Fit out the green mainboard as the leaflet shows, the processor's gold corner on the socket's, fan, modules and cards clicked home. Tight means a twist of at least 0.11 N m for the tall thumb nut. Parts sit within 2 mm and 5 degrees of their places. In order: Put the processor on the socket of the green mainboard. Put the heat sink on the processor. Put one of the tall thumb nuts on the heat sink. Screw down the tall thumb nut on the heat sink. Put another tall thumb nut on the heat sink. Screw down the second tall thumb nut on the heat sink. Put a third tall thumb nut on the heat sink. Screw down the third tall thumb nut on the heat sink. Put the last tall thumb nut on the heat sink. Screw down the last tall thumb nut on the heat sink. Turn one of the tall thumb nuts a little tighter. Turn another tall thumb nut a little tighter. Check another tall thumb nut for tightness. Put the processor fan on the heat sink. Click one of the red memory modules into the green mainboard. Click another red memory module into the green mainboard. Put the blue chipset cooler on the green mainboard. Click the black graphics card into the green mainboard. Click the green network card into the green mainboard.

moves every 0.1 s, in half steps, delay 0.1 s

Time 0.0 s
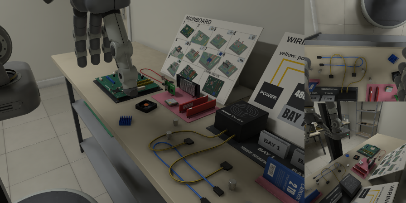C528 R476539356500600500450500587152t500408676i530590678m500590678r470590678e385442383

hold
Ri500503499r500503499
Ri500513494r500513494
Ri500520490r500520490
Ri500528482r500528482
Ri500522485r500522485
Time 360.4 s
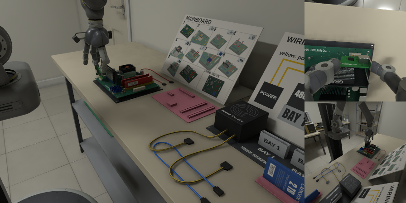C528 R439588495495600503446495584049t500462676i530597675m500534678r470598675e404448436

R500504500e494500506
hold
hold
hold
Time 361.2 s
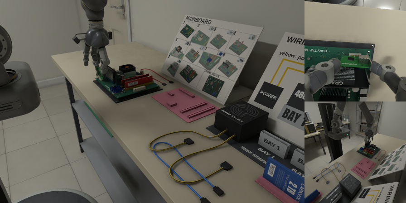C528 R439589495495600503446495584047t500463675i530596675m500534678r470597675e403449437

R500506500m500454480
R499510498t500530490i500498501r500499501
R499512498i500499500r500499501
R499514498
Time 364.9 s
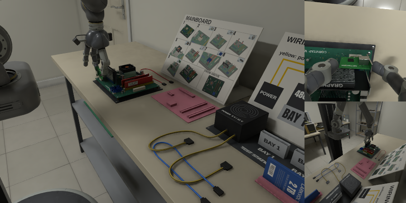C528 R439590495495600503445495584060t500457675i530605671m500540677r470604671e404449438

Ri500512491r500514490
Rr500511492
Ri500503497r500506495
Ri500501499
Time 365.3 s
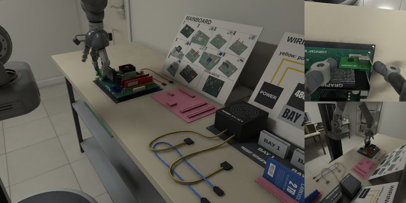C528 R439590495495600503446495584065t500455676i530624658m500543678r470622659e404449438

Ri500501499
R500496500i500504496m500501500r500502498
R500480500r500503497
R500462500i500503497
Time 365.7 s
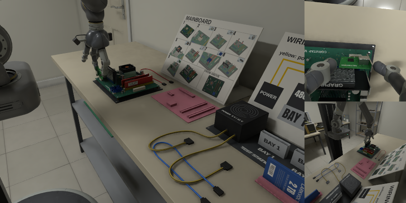C528 R439590495495600503446495584065t500455676i530622659m500543678r470622659e404449438

R499448498502502499500i500504496
R499448498504504499500
R499470498504504499500r500504496
R498496501
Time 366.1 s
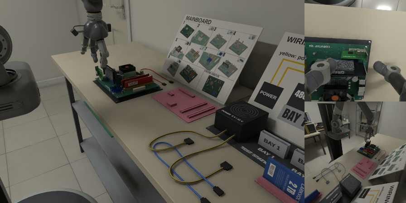C528 R439580495496600505447494584065t500455676i530622659m500544678r470622659e400445430

hold
R500502500
hold
hold
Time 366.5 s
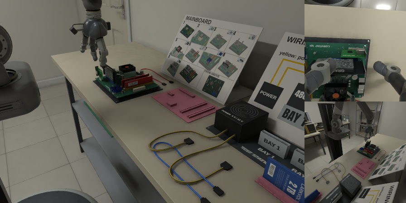C528 R439579495496600506448493585065t500455676i530622659m500544678r470622659e400445430

hold
R500522500
R500542500499500503500
R502546499
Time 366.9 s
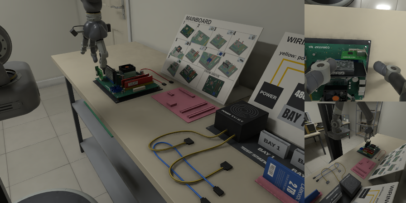C528 R439583495496600505448493585065t500455676i530622659m500544678r470622659e400446431

R502540499
R499522498
hold
hold
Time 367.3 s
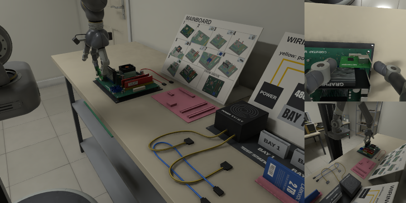C528 R439590495495600505448493585065t500455676i530622659m500544678r470622659e404448436

R500500500
hold
Rt500508500i500503497m500492500r500502498
Rt500502500m500498500
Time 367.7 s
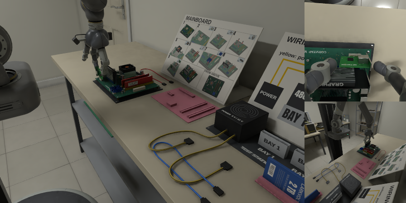C528 R439590495495600505448493585065t500455676i530622659m500544678r470622659e404448436

Rt500505499i500500499m500493499r500500499
Rt500505500i500503497m500495500r500503497
hold
Rt500504500m500496500
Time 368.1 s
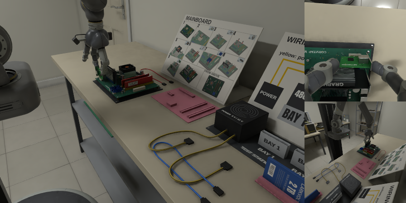C528 R439590495495600505448493585053t500460676i530619662m500537678r470619662e404448436

Rt500501500
Rt500503499i500502499m500493498r500502498
Rt500504499i500497502m500492498r500497502
Rt500505499i500494504m500492498r500495504
Ri500492506m500493499r500495504
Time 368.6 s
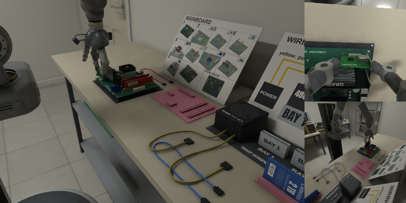C528 R439590495495600505448493585051t500461676i530619662m500535678r470616664e404448436

Ri500492506r500498501
Ri500492505r500499500
Ri500492505
Ri500493504r500502498
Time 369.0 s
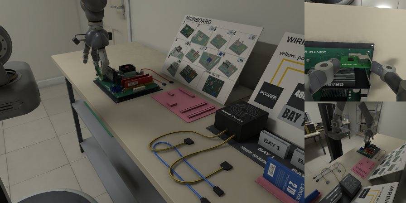C528 R439590495495600505448493585050t500461676i530609669m500535678r470608670e404448436

Rt500513497m500482495r500506496
Rt500523494i500498501m500467489
R500502500500498500500t500531489i500496502m500455481r500505496
R500504500i500494503r500501499
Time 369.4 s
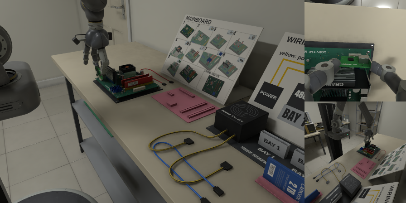C528 R439590495495600505447493585048t500463676i530604672m500534677r470611669e404448436

R500508500t500531489i500493503m500455481r500498501
R500510500i500494503
R499514498t500530490r500502499
R497516499
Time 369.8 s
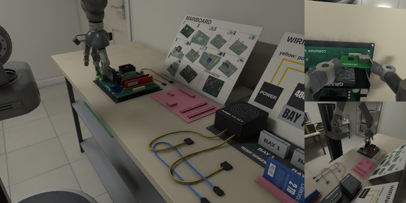C528 R440590495495600505446493584046t500464675i530597675m500534677r470604673e404448437

R497516499
hold
R497512499
R497506499i500499501r500501499
R497504499
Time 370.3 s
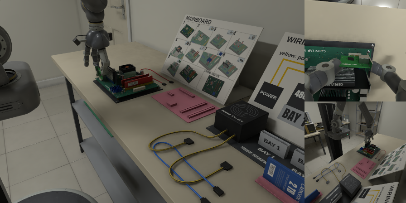C528 R440590495495600506446493584046t500464675i530596676m500534677r470607671e404449437

hold
hold
R497508499
R497510499
R497512499
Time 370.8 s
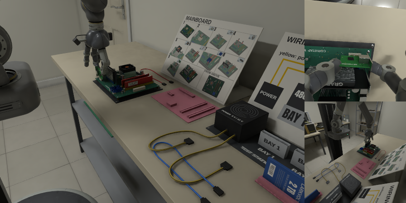C528 R440590495495600505446493584046t500464675i530595677m500534677r470603673e404449437

R497516499
R497518499
R497520499
R497522499
R497524497
hold
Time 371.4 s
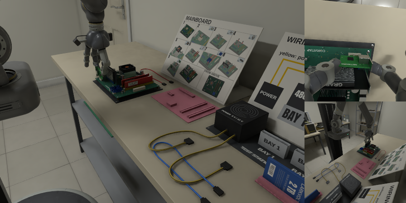C528 R440591495496600506445493583045t500464675i530595677m500533676r470603673e405449437

R496520495
R496512495
R496504495
hold
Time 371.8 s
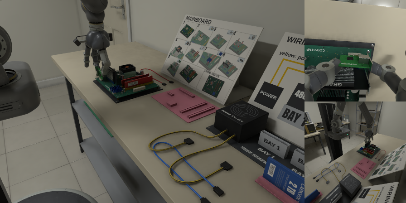C528 R440591495495600506445493583045t500464675i530595677m500532676r470603673e405449437

hold
R496502495
Rt500523493m500466488r500504498
Rt500508498m500488497r500501499
Rt500499500m500500501r500499500
Rt500498500m500502500r500499501
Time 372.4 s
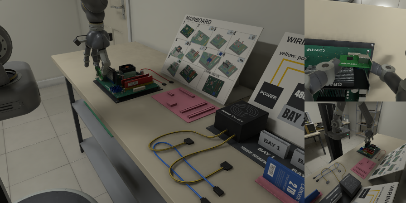C528 R440591495495600506445493583045t500464675i530595677m500533676r470605672e405449437

Rt500497500m500502500
Rt500496500m500503500
Rt500493500i500514492m500506500r500510494
Rt500493501i500517491m500508501r500511492
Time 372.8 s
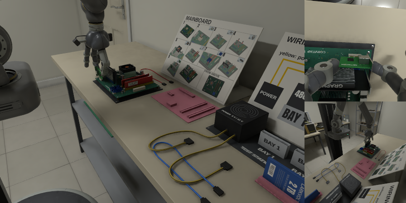C528 R439591495495600505446493584052t500461675i530595677m500536677r470604673e405449437

Rt500495501i500519489m500505501r500517488
Rt500498501i500515489
Ri500512490r500510492
Rt500501500i500509492r500506495
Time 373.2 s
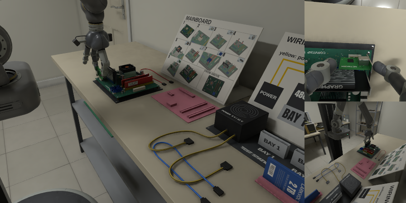C528 R439591495495600505447493584065t500455676i530615665m500543678r470618662e404449437

hold
hold
R500478500t500499500i500503497m500501500
R500458500i500503497
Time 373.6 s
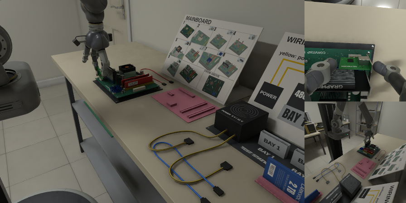C528 R439591495495600505447493584064t500455676i530620661m500543678r470624657e405449437

R499446498502502499500
R499446498i500506495
R499466498499502498500
R500492500499502498500i500505496
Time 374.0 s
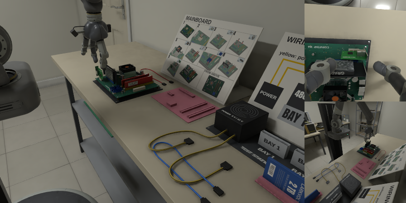C528 R439580495496600506448492585065t500454676i530619662m500543678r470624657e400445430

R501504502i500503497
hold
hold
hold
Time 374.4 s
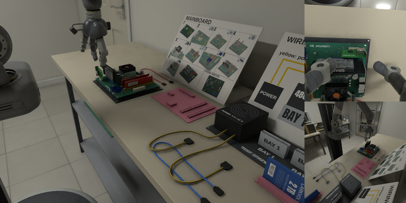C528 R439579495497600506448493585065t500454676i530624658m500543678r470624657e400445429

R500522500
R500542500499498503500
R500548500
R500540500e510512528
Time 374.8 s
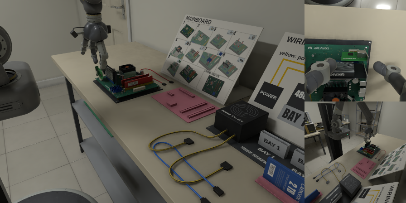C528 R439584495496600505448493585066t500454676i530624657m500543678r470624657e402446432

R499522498e502508516
hold
hold
hold
